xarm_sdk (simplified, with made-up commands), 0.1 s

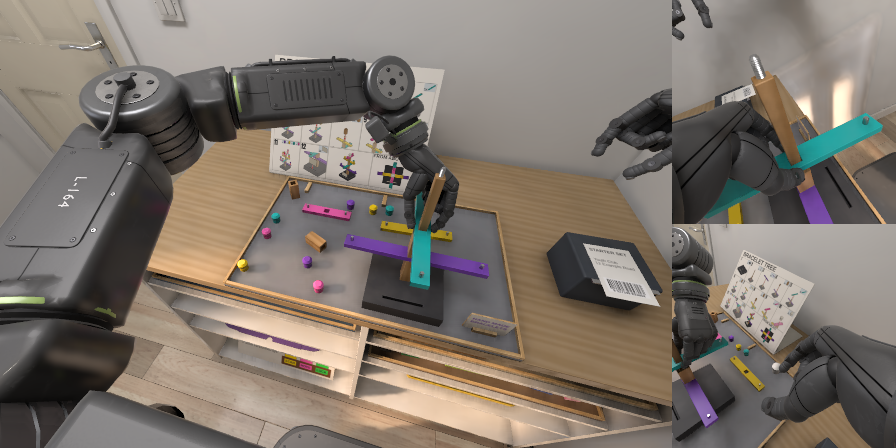R 494 -241 298, -21 45 -87, 91 42 0, 20, tips 13 16 105, 13 62 105, 5 36 62, -9 34 56, -18 33 50. L 440 -39 182, -42 1 -91, 1 100 0, 11, tips 13 -22 105, 13 -54 105, 5 -37 56, -8 -35 50, -18 -35 45. Base. Camera 131 19 493, 65 17 -74, 26 -97 0
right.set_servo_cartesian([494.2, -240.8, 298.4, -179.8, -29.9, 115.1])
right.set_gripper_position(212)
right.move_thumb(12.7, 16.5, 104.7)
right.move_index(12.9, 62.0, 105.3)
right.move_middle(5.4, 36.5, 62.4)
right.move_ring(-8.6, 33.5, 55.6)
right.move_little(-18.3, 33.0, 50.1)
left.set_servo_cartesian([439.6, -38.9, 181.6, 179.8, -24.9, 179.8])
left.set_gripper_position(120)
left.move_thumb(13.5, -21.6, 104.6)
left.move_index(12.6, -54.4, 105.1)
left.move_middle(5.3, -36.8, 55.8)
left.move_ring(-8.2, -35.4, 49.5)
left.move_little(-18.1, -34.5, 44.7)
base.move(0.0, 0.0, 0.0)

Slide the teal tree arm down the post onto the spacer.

right.set_servo_cartesian([494.1, -240.6, 298.5, -179.8, -29.9, 115.0])
right.move_thumb(12.6, 16.6, 104.7)
right.move_index(12.8, 61.8, 105.3)
right.move_middle(5.4, 36.5, 61.9)
right.move_ring(-8.6, 34.3, 54.7)
right.move_little(-18.1, 32.9, 50.1)
left.set_servo_cartesian([439.7, -38.8, 171.9, 179.5, -24.5, 176.4])
left.set_gripper_position(6)
left.move_thumb(13.7, -26.9, 103.5)
left.move_index(13.6, -49.7, 104.5)
left.move_middle(5.2, -36.8, 55.5)
left.move_little(-17.5, -34.4, 44.1)
base.move(-0.1, -0.2, 0.0)
